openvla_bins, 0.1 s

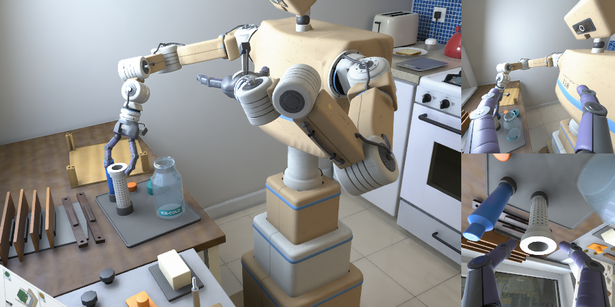R -344 41 1315, -24 97 2, 83 22 -52, 72, tips 0 -45 146, 0 44 147. L 6 -178 970, -19 -37 91, 98 -15 15, 126, tips 0 75 146, 0 -74 147. Base. Camera 773, -4 -89 -45

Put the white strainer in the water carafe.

128 128 128 128 128 128 141 128 128 128 128 127 128 128 128 128 128 128 128 255 128 128 128 128 128 128 128 128 128
